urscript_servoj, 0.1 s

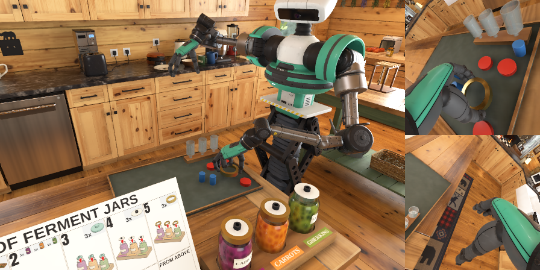R joints 93 64 -72 121 -110 89 -122, 432 -214 1271, -1 0 -100, 100 -7 -1, 96, tips 15 -12 123, 21 106 124, 4 106 125, -13 107 122, -28 104 102. L joints 15 34 -29 107 45 -66 -11, 429 122 968, 0 -1 -100, -72 69 0, 67, tips 15 -6 124, 24 -88 125, 6 -87 125, -9 -40 61, -21 -40 55. Torso joints 420. Base. Camera 966 781 1547, -47 -75 -46, -85 53 1
servoj([1.6195, 1.1244, -1.2647, 2.1153, -1.9210, 1.5451, -2.1214]) # right
rq_move(0) # right
set_thumb([0.015, -0.012, 0.123]) # right
set_index([0.021, 0.106, 0.124]) # right
set_middle([0.004, 0.106, 0.125]) # right
set_ring([-0.013, 0.107, 0.122]) # right
set_little([-0.028, 0.104, 0.102]) # right
servoj([0.2639, 0.5953, -0.5009, 1.8662, 0.7869, -1.1445, -0.1908]) # left
rq_move(78) # left
set_thumb([0.015, -0.006, 0.124]) # left
set_index([0.024, -0.088, 0.125]) # left
set_middle([0.006, -0.087, 0.125]) # left
set_ring([-0.009, -0.040, 0.061]) # left
set_little([-0.021, -0.040, 0.055]) # left
set_torso([0.420])
set_base([0.000, 0.000, 0.0000])

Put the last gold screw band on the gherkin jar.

servoj([1.6198, 1.1237, -1.2647, 2.1156, -1.9212, 1.5457, -2.1205]) # right
servoj([0.2201, 0.6664, -0.4008, 1.9756, 0.7702, -1.2078, -0.0399]) # left
rq_move(118) # left
set_thumb([0.016, -0.023, 0.123]) # left
set_index([0.023, -0.078, 0.125]) # left
set_middle([0.006, -0.081, 0.124]) # left
set_ring([-0.009, -0.040, 0.059]) # left
set_little([-0.021, -0.040, 0.054]) # left
set_base([0.000, 0.000, 0.0001])
